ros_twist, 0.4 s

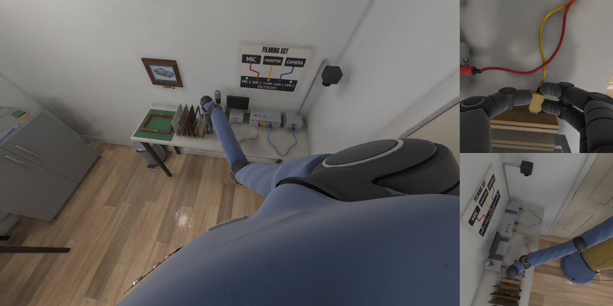R 887 -294 36, 0 0 -100, -82 57 0, 12, tips 0 -18 158, 15 15 159, -15 19 160. Base. Camera 119 -39 931, 48 -26 -84, -48 -87 0

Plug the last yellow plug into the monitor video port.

twist: {linear: {x: -0.016, y: 0.005, z: 0.025}, angular: {x: 0.00, y: 0.00, z: -0.09}}
gripper: {position: 0.000}
thumb: {thumb_x: 0.000, thumb_y: 0.000, thumb_z: 0.000}
index: {index_x: 0.000, index_y: 0.004, index_z: 0.002}
middle: {middle_x: 0.000, middle_y: 0.000, middle_z: 0.000}
cmd_vel: {linear: {x: 0.000, y: 0.000}, angular: {z: 0.000}}
